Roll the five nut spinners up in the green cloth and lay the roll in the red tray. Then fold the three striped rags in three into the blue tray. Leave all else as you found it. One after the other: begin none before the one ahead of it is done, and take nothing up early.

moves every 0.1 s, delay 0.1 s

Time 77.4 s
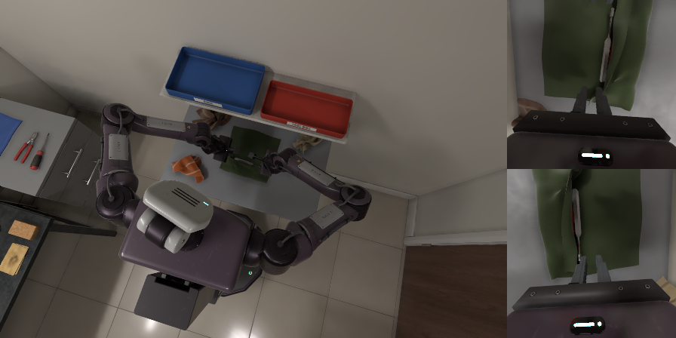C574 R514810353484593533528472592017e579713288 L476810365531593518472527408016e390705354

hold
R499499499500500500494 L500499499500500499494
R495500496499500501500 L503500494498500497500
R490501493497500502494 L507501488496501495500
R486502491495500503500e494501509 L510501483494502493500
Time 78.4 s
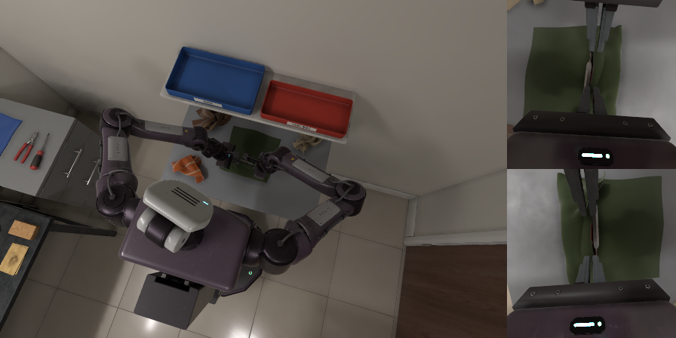C574 R504812346476595521529486595005e576714291 L484811353547588501471517406005e387709352

R494508496496500502500 L505508491493501497500
R498507498497500501500 L502508496494500500500
R499507499498500501500 L501508498495500501500
R500506499498499501500 L501506498497500501500
L499504499
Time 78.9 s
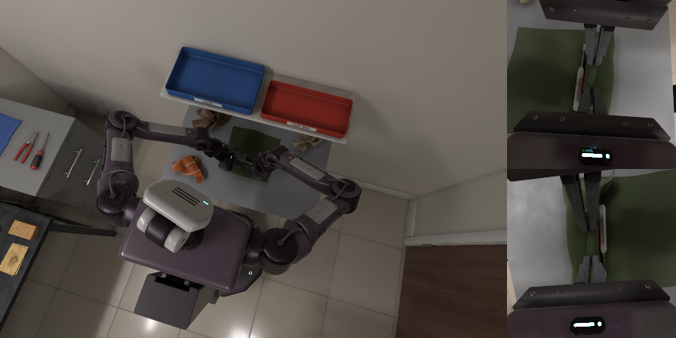C574 R502816345473595514529494595005e573717293 L487815350549586491471506404005e389713352

R500500499500500500497 L499501500499500500500
L499500499500500500497
hold
R500500499500500500509 L500499499500500500500
L500499500500500500509
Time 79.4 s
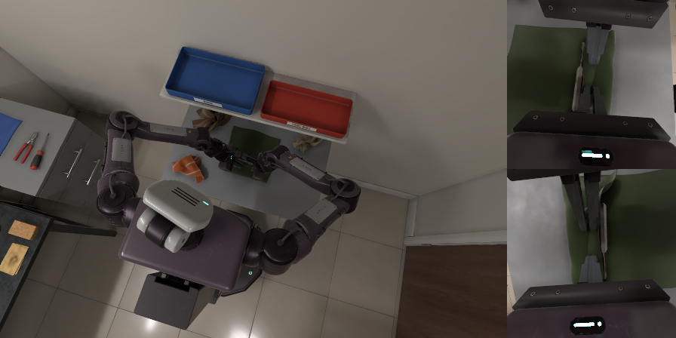C574 R502817345473595514529494596000e573717294 L487816350549587490471505404000e390714352

hold
hold
hold
hold
hold
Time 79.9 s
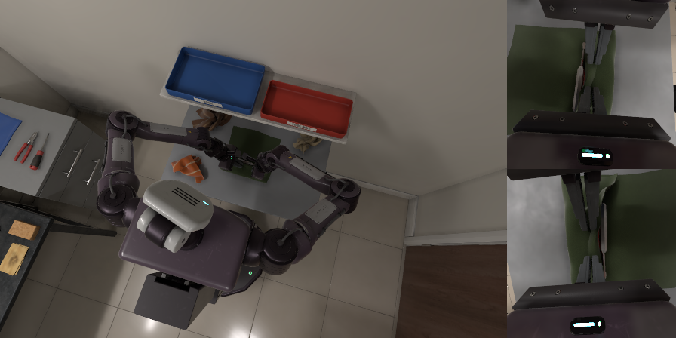C574 R502817345473595514529495596004e573717294 L487816350549587490471505404004e390714352

hold
hold
R499501499 L500500499
hold
hold
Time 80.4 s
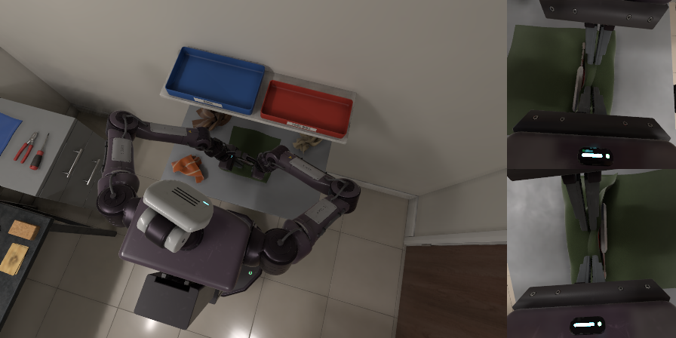C574 R502817345473595514529495596004e573717294 L487816350549587490471505404004e390714352

hold
L500500499
L500501499
hold
L499499499
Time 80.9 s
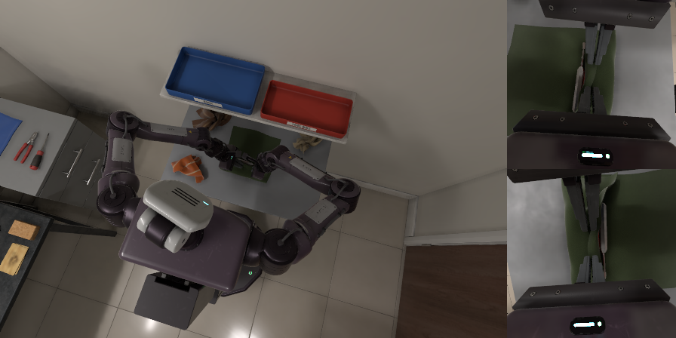C574 R502817345473595514529495596004e573717294 L487817350549587490471505404004e390714352

L499499499
hold
hold
L500500499
R500501500 L500500500
R500501502 L501500502
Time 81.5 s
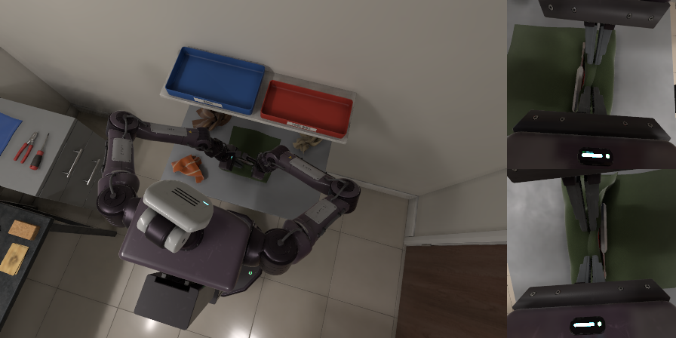C574 R502817345473595514529495596004e573717294 L487817350549587490471505404004e390714352

R501501504500500499500 L501500504
R501501505501500499500 L501500505501500500500
R501501505 L501500506
R501501505502500499500 L502500506502500499500
R501501506502500499500 L502500506
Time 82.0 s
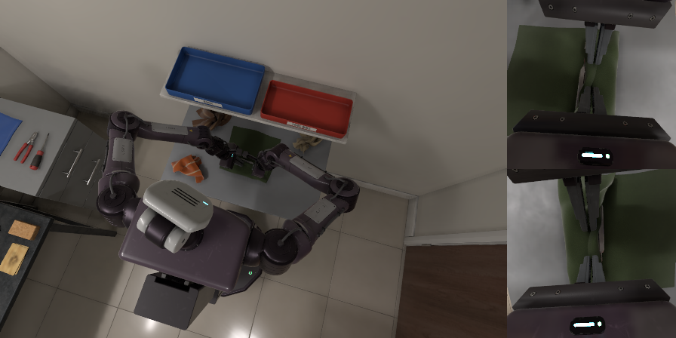C574 R503817348474595515529493595004e572717294 L488817353549587491471507405004e391714352

R501501506502500500500 L501500505502500499500
R501501506502500500500 L501500505
R502500505502500499500 L501500505502500500500
R502500506 L502500506502500500500
R501501506502500500500 L502500506502500499500
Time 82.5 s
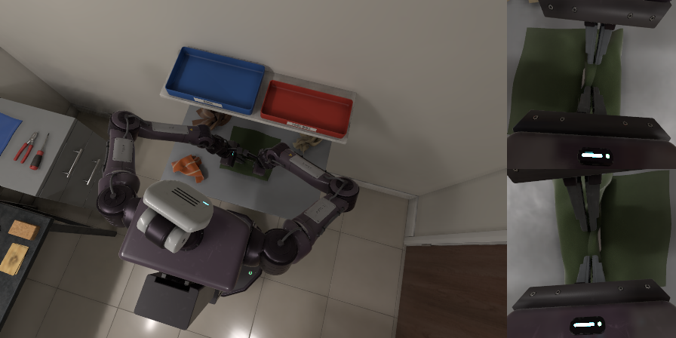C574 R504817351475595518529490595004e572717295 L489817356550586494471510405004e392714352

R501501506502500500500 L502500506
R502501505502500499500 L501500505502500500500
R502501506502500499500 L501500505502500500500
R502501506 L501500506502500499500
R501501505502500499500 L502500506
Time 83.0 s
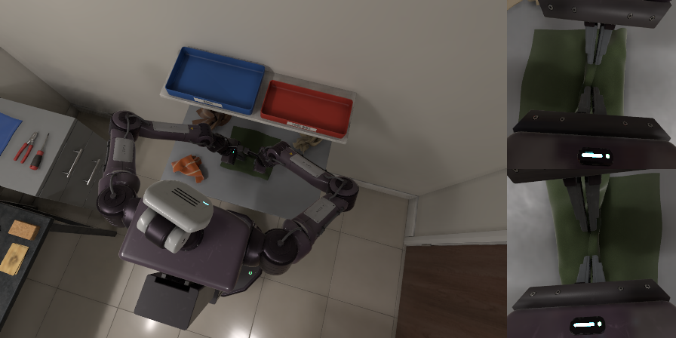C574 R505817355476595521529486595004e572717295 L490817360551586497471514405004e392714352

R501501504 L501500505501500500500
R500501502501500500500 L501500502501500500500
hold
hold
hold
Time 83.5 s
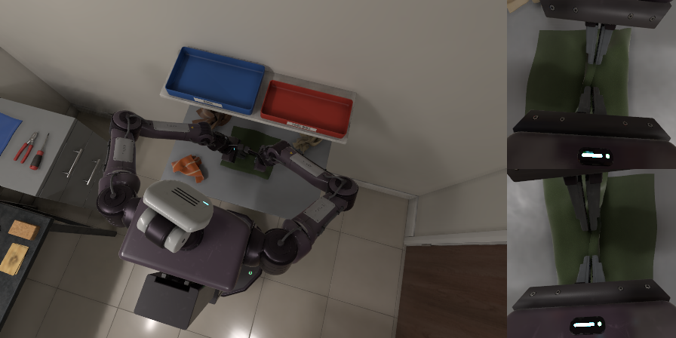C574 R505817357477595523529484594004e571717296 L490816362552586498471515405004e393714352

hold
hold
hold
hold
hold
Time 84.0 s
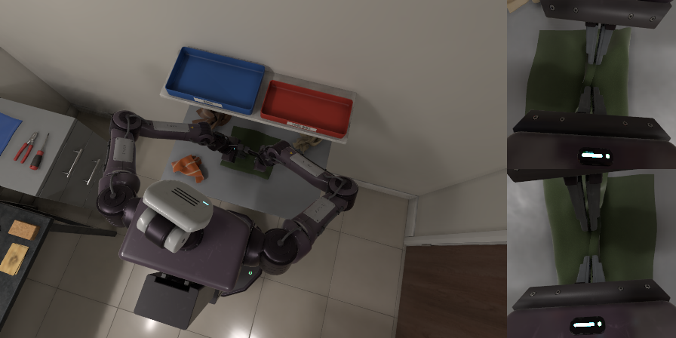C574 R505817357477595523529484594004e571717296 L490816362552586498471515405004e393714352

hold
hold
hold
hold
hold
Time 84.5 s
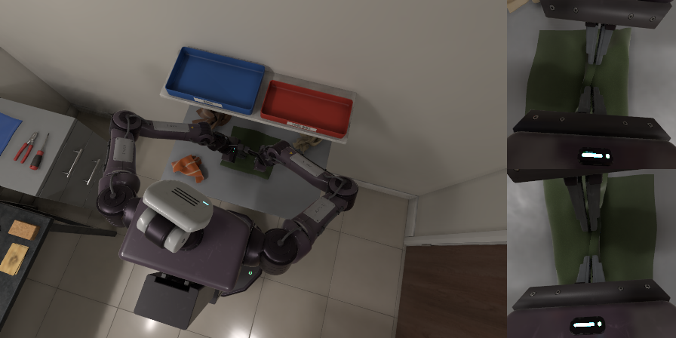C574 R505817357476594523529484594004e571717296 L490816362552586498471515405004e393714352

hold
hold
hold
hold
hold
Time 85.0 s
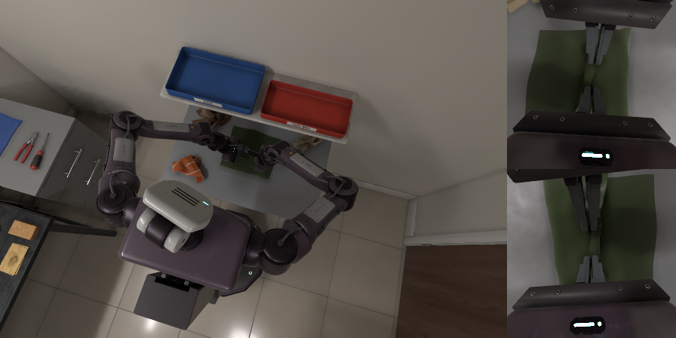C574 R505817357476594523529484594004e571717296 L490816362552586498471515405004e393714352

hold
hold
hold
hold
hold
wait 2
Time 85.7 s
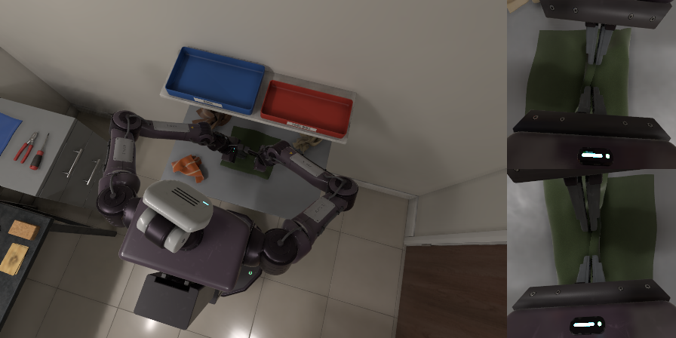C574 R505817357476594523529484594004e571717296 L490816362552586498471515405004e393714352

hold
hold
hold
hold
hold
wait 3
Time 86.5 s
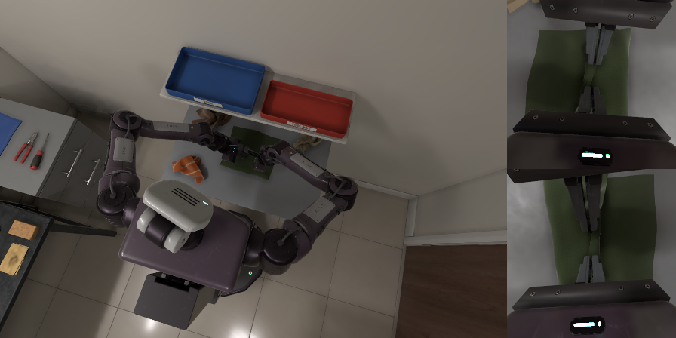C574 R505817357476594523529484594004e571717296 L490816362552586498471515405004e393714352

hold
hold
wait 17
R500496499500500499500 L499495498
R500492498 L496489498
R499488499500500498500 L493482498e491488501
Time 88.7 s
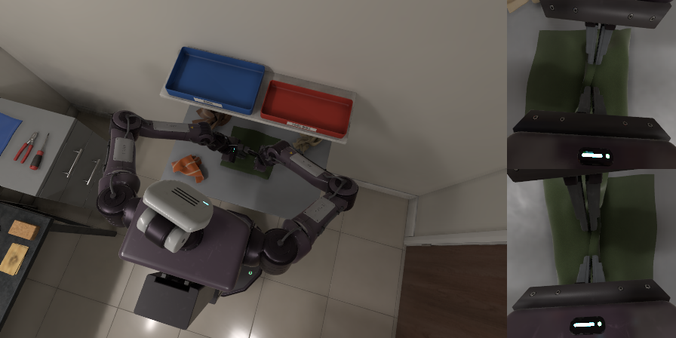C574 R505816356477595522529485595004e571717296 L490816361552586498471515405004e392714352

R498487498499501498500 L487478497e486485500
R495488497498501497500 L477481494498500499500e476486496
R494492496497500497500 L471487492496500499500
R494495498498500498500 L479493494
L493497497
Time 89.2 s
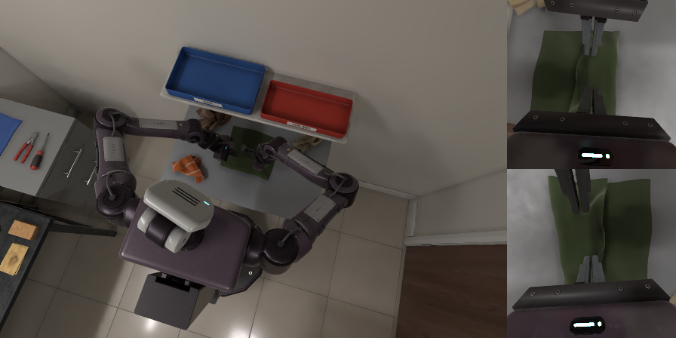C574 R504811355481596520529486595004e570715298 L481807359552585496472513405004e381707351

R501500499
hold
hold
hold
R495500497498500498540 L483496495498500499526
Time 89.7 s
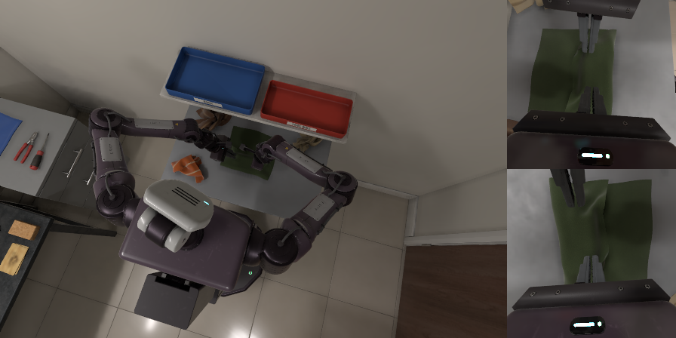C574 R503811356482596519529486595004e570715299 L479806359552585495471512405004e380707350

R491500496496500497540 L467492490496500499500
R489499496496500496540 L460490489495500499500
R490499495496501496540 L461490489495501499500
R491499495496501496540 L463491489496501499500
R491500496496500496540 L465492489496500499500e475489482
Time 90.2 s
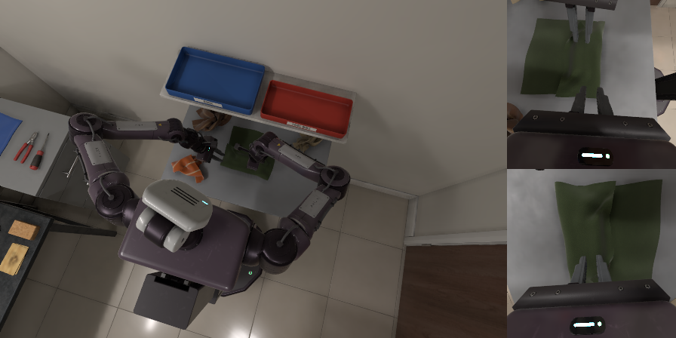C574 R499811354487598514529491595025e565715304 L463802355554584489471506404027e365703343

R491500496496500496540 L470492491496500499500
R492501495496501496540 L476493493497500499500
R493503496497501497535 L482496493497500500500
R494505497497500497500 L488497495
R496506498497500496500
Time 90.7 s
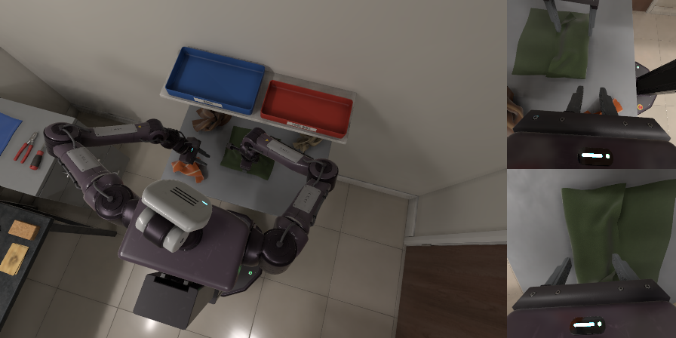C574 R494812352494600506529496595085e557716310 L448799350555582484471500404030e354699333

R497507498498500496500 L499499498
R498507499498500497500
R499506499498500498500
R499503499 L501499499
hold
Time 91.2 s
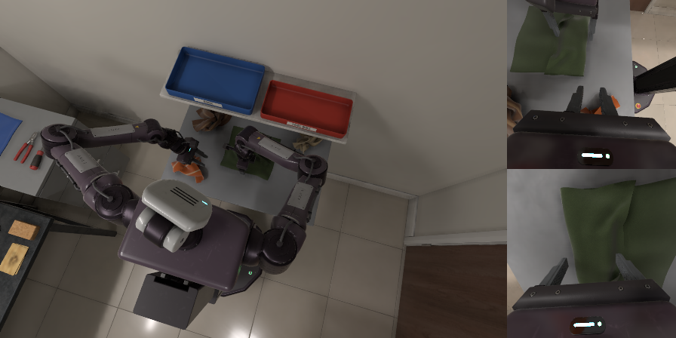C574 R492815352500600501529499596091e549718313 L446798350555582483471500404030e353698332

hold
hold
hold
R501503501501500499504
R502506503502500499500
R502507502
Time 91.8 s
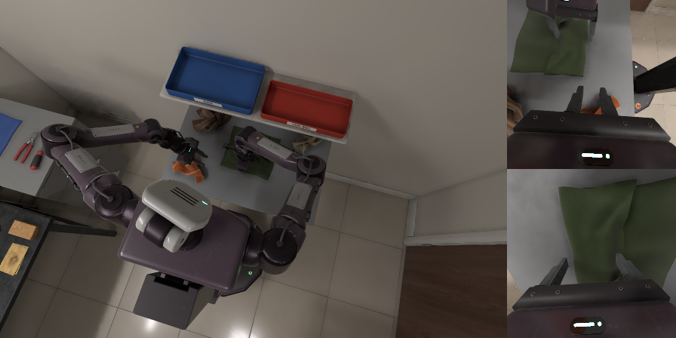C574 R492817353501600502529497596091e549718314 L446798350555582483471500404030e353698332

R502506500501500500500
R501506499
R501506499e497500502
R500505499
R500504500
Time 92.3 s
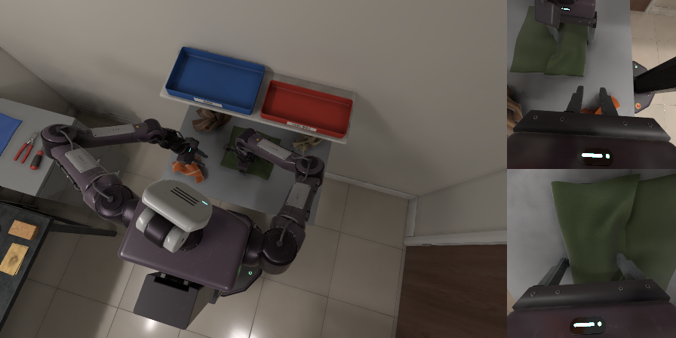C574 R493821353501600503529496596095e548719314 L446798350555582483471500404030e353699332

hold
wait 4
R501500498
hold
hold
R502500498500500500497
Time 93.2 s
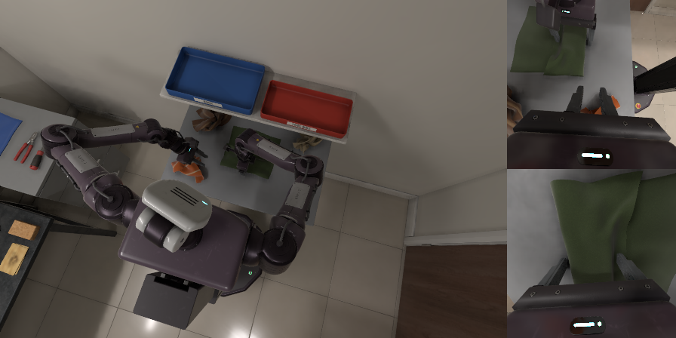C574 R493821353501600504529496596095e547720314 L446798350555582483471500404030e353699332

hold
hold
R501500499500500500497
R501500499500500500497
hold
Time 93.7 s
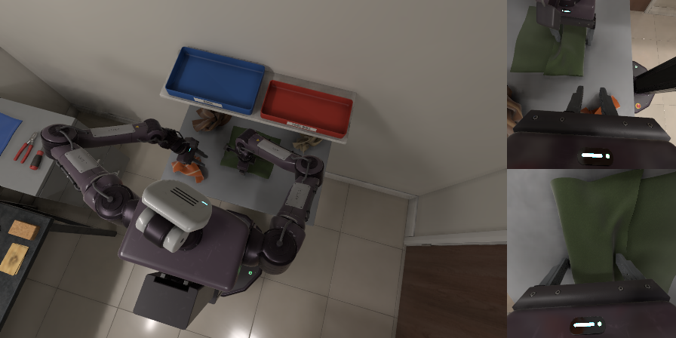C574 R493822353501600503529497595089e548720314 L446798350555582483471500404030e353699332

R500499499501500500497
hold
R500500499500500500497
hold
R500500499500500500497
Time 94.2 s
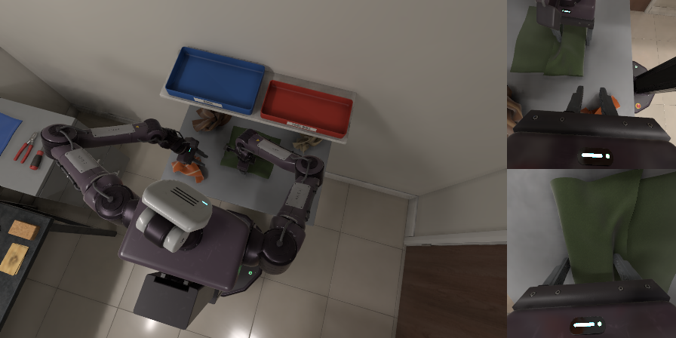C574 R493822353501600503530496595084e548720314 L446798350555582483471500404030e353699332

hold
R501499499501500500497
hold
R501500499500500500497
hold
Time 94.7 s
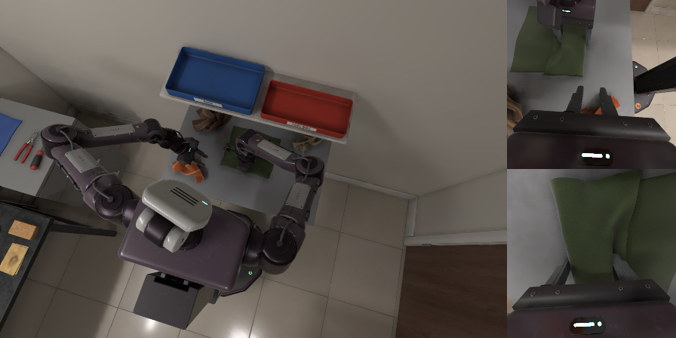C574 R493822353501600504529496595076e548720314 L446798350555582483471500404030e353699332

R500500499500500500497
hold
R501499499500500500497
R500499498
R499500496501500500500
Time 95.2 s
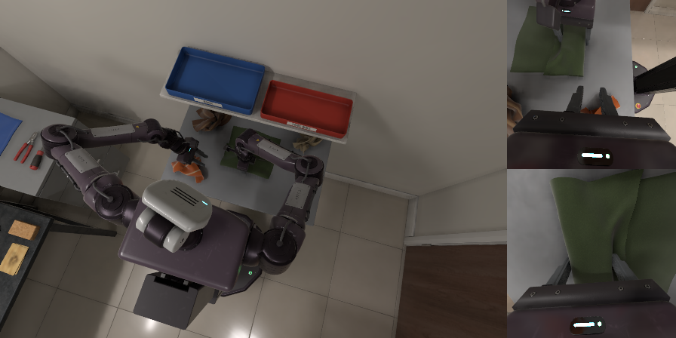C574 R493821353501600503529496595075e548720314 L446798350555582483471500404030e353699332

R499500494502500500497
R500499494502500500497
R500500494
R499500495501500499497
R499500495
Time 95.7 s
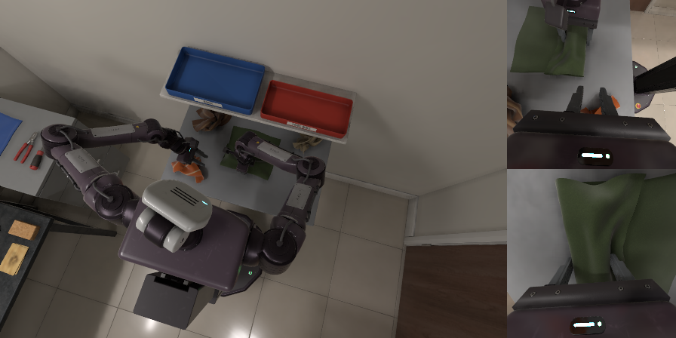C574 R492821351502600506529494595066e549720313 L446798350555582483471500404030e353699332

R499500494501500500497
R499500494
R499500494501499500497
hold
R500500497500500500497
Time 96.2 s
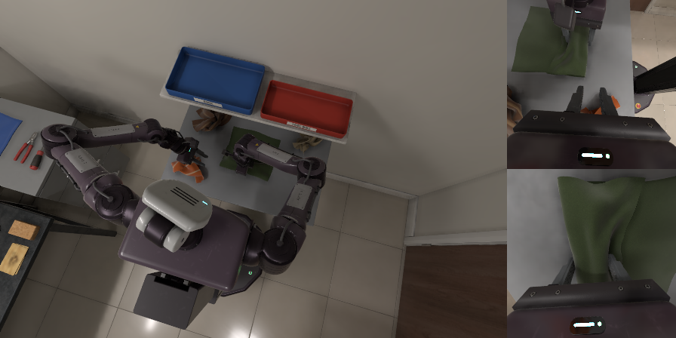C574 R492821349502600508529492595061e550720312 L446798350555582483471500404030e353699332

hold
R500500499500500500497
hold
R501500499500500500497
R501500499500500500497
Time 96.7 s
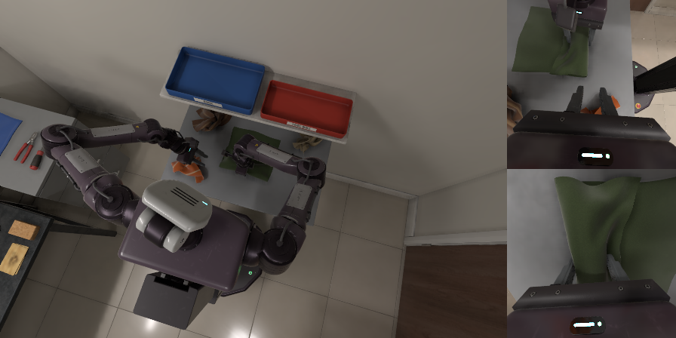C574 R492821349502600508529492595055e550720312 L446798350555582483471500404030e353699332

R501500499500500500497
R501500499500500500497
R501500499500500500497
R501500500500500500497
R500500500501500500497
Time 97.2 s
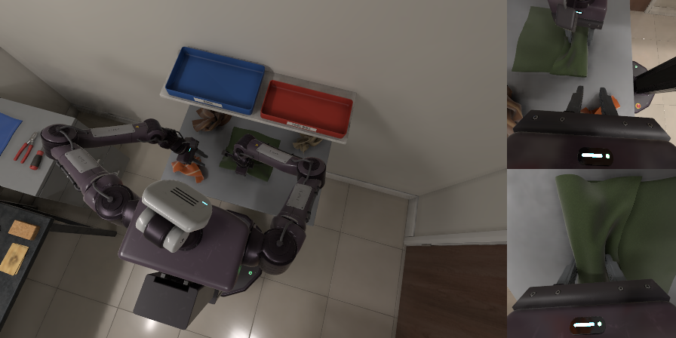C574 R492821349502600507529493595048e549720312 L446798350555582483471500404030e353699332

R500499500501500500497
R500500499500501500497
hold
hold
hold
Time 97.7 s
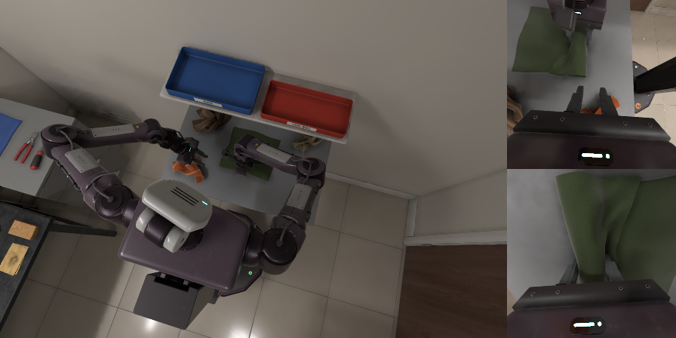C574 R492821349503600507530493595045e549720313 L446798350555582483471500404030e353699332

hold
hold
R500499499500500500497
hold
R501500499
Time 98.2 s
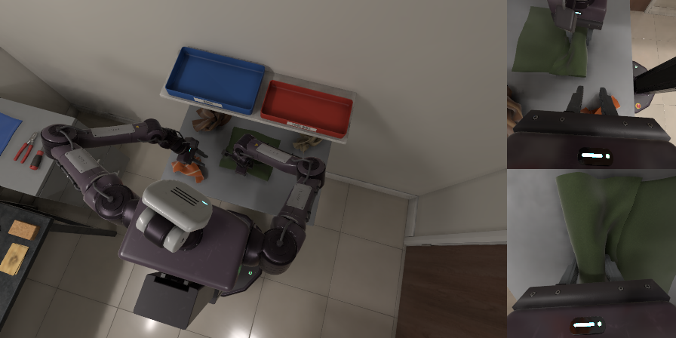C574 R492821349503600507529493595045e549720313 L446798350555582483471500404030e353699332

hold
hold
hold
hold
hold
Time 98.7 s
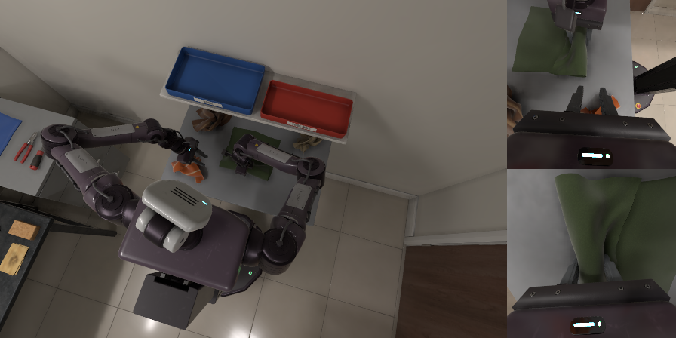C574 R492821349503600507530493595042e549720313 L446798350555582483471500404030e353699332

hold
hold
hold
R501499499500500500495
hold
hold
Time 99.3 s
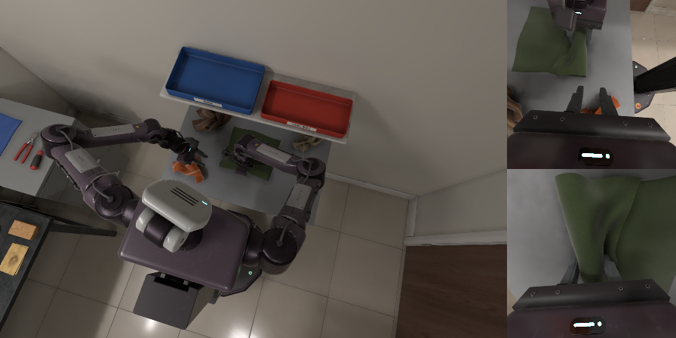C574 R492821349503600507530493595042e549720312 L446798350555582483471500404030e353699332

R500500499500500500504
R500500499500500500506
R500499499
hold
hold
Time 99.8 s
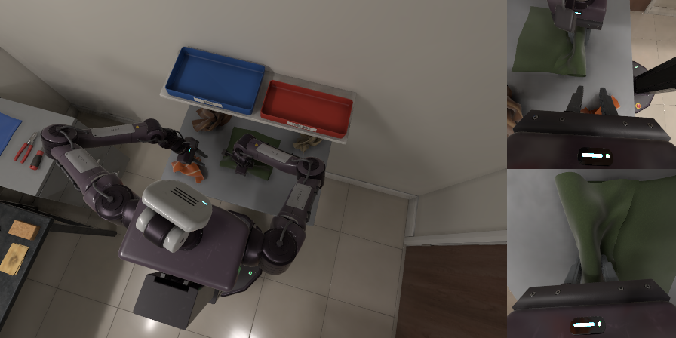C574 R492821349503600507530493595033e549721313 L446798350555582483471500404030e353699332

hold
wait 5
R501499499501500500495
hold
R501500499500500500500
hold
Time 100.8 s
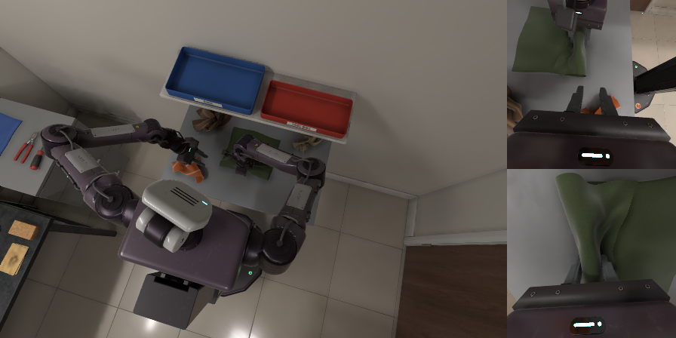C574 R492821349503600507529492595033e549720312 L446798350555582483471500404030e353699332

hold
hold
R500499499500500500495
hold
hold
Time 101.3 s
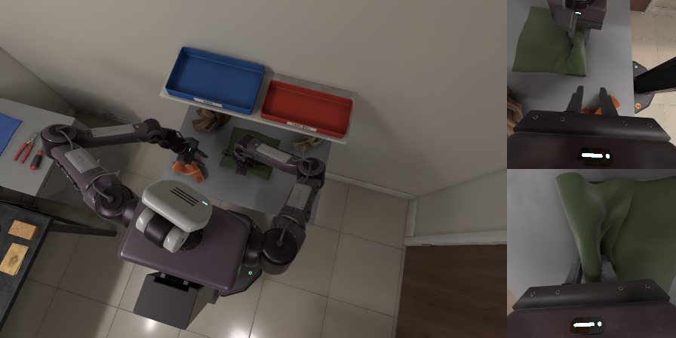C574 R492821349503600507530493595030e549720313 L446798350555582483471500404030e353699332

hold
R501501498500500500495
hold
hold
hold
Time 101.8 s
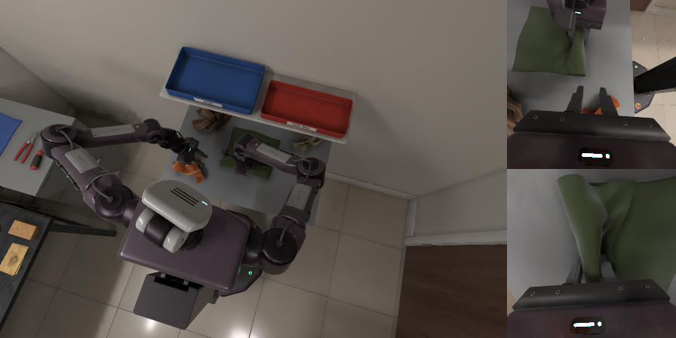C574 R492821349503600507530492595030e549720313 L446798350555582483471500404030e353699332

hold
hold
hold
hold
hold
hold
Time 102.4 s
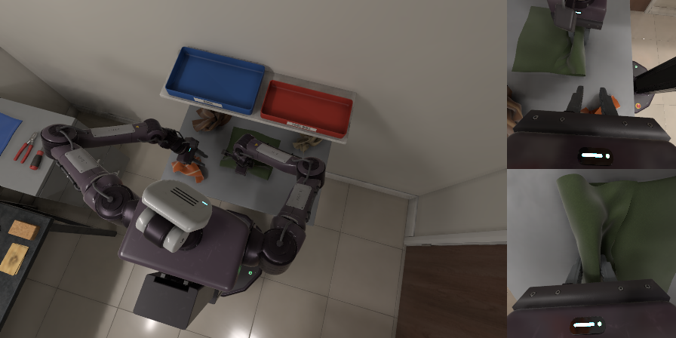C574 R492821349503600507530492595030e549720313 L446798350555582483471500404030e353699332

hold
hold
hold
hold
hold
hold
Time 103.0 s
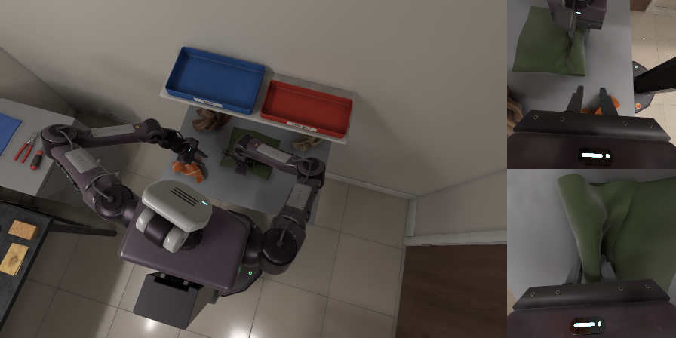C574 R492821349503600507530492595030e549720313 L446798350555582483471500404030e353699332

hold
hold
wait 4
R500500495
R498499490
R497500486
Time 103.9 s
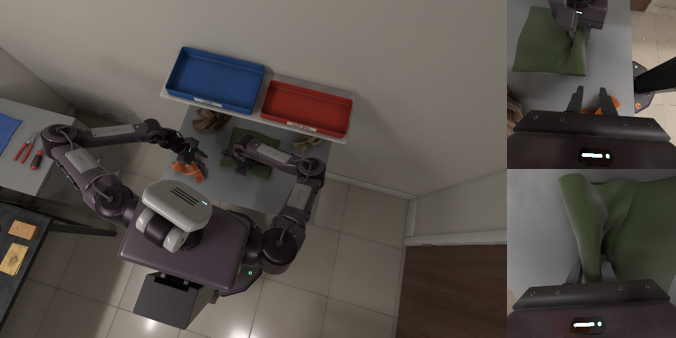C574 R491821348503600507530492595030e549720312 L446798350555582483471500404030e353699332

R496500484
R496500484
R496500484
R496500484
R496500484
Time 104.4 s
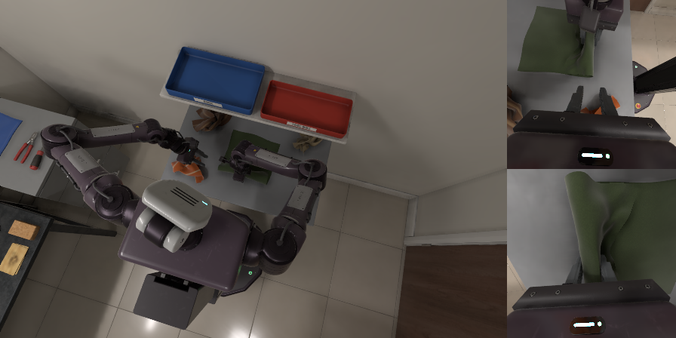C574 R489821340503600507530492595030e551722311 L446798350555582483471500404030e353699332

R497500485
R498500487
R498500492
hold
hold
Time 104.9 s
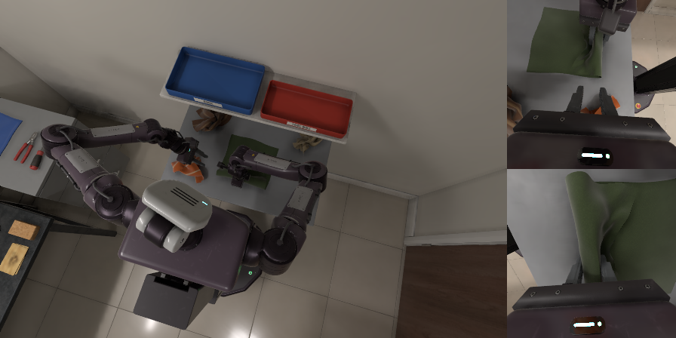C574 R487821335503600507530492595030e551723310 L446798350555582483471500404030e353699332

hold
R500500494499500501540
R498500489499500501540
R497500487499500501540
R497500487498500501540
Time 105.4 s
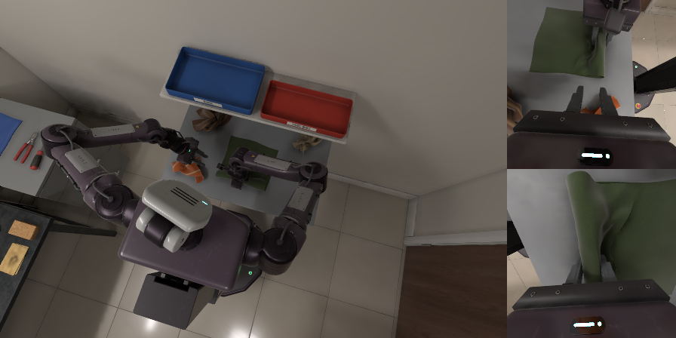C574 R487821332502600506530494595033e552724310 L446798350555582483471500404030e353699332

R498500488498500500540
R498500490499499500538
R499500493
R500499497
hold
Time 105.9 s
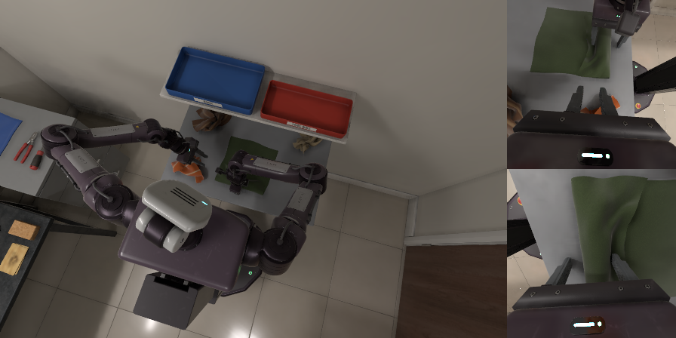C574 R485821327501600504529496596084e552725309 L446798350555582483471500404030e353699332

R501498500
R501493500e501494503
R500487499e502491504
R500482498e502490504
R501479499e502485506
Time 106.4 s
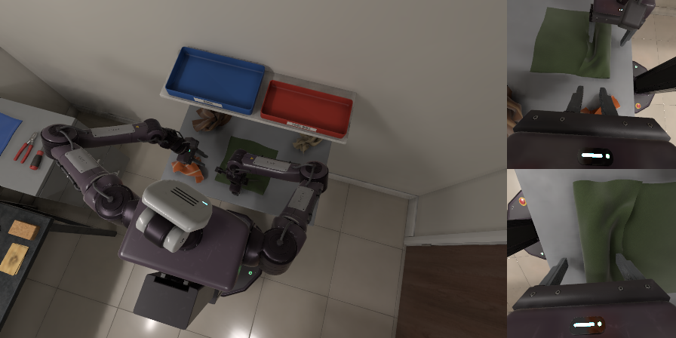C574 R485817327501600504529496596092e552723310 L446798350555582483471500404030e353699332

R501481499e501483507
R500485499e500486506
R500492499e500493503
Re500498501
hold
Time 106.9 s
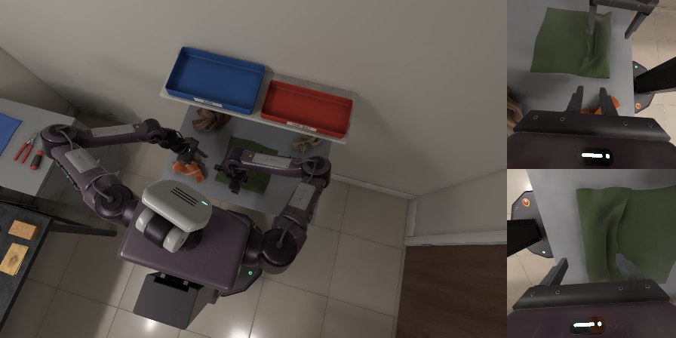C574 R485810327501600504529496596092e553716312 L446798350555582483471500404030e353699332

hold
R505497500500503500495e503495500 L502500501500498500516
R509495502500506500500e506491500 L504500503500495500500
R514493503500508500500e510487499 L507501505500492500500
R518490504500511501495e514486496 L509502507500490500500
R522490507501514501495 L511502509500487500500
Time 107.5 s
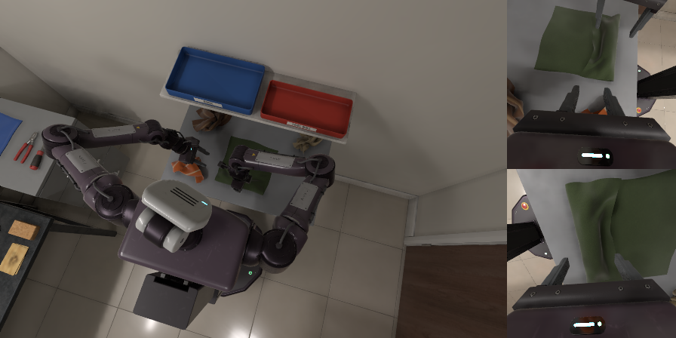C574 R490808329502600504538496592085e555713312 L448799352556582488480499402046e353699333

R523491509502515502495 L512502511501485500500
R521493511504515504495 L512503511501484500500
R519497512506515505495 L512503511500484500500
R516500512507514505495 L512503512500484500500
R515501514508514506495e520506477 L512503512500484500500
